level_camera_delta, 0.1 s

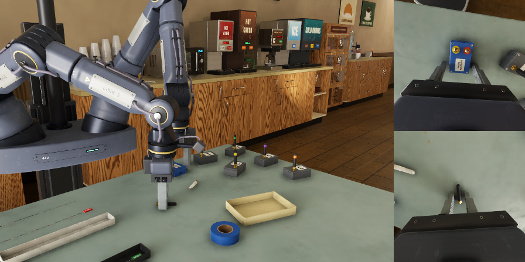R -82 373 722, -2 100 0, 2 0 -100, 26. L -58 366 918, 0 100 0, 71 0 71, 64. Camera 386, 0 26 97, 100 0 0

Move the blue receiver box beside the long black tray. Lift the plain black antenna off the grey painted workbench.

R500500500500500500474 L500500500500501499460
